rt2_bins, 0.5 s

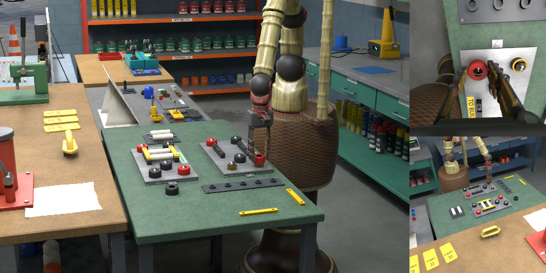R 313 330 57, 0 0 -100, 100 -5 0, 46. Base. Camera 1176 2330 832, -29 -91 -31, -95 31 0

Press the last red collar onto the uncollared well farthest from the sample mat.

0 127 128 119 128 128 128 181 128 128 128
